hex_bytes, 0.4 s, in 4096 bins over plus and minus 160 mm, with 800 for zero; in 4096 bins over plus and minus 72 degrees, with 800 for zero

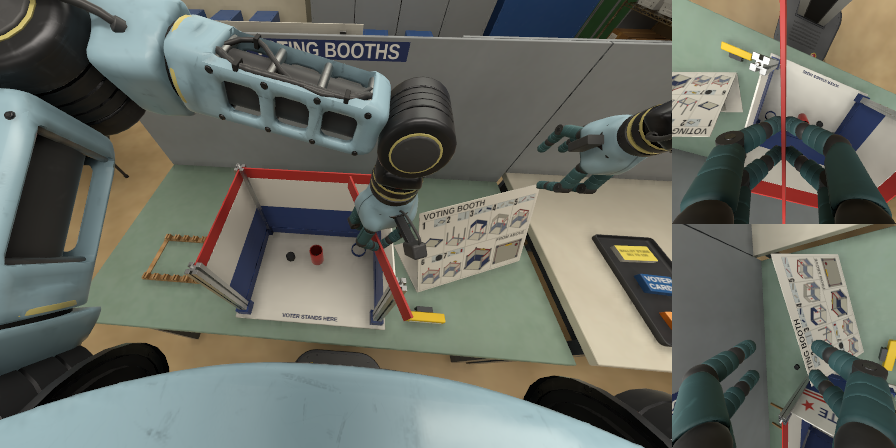R 424 299 335, 11 85 52, -6 53 -85, 56, tips 19 -37 131, 19 36 131, -19 36 131, -19 -36 131. L 69 346 207, -2 100 7, -96 0 -28, 0, tips 19 6 130, 19 -7 131, -19 -7 131, -19 7 130. Base. Camera 778, 0 83 56, 100 0 0

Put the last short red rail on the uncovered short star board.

7FA8037F98057FF8017DA8008008008008008008008008008008008008038087FE800800800FFF800800800800800800800800800800800800A53922731
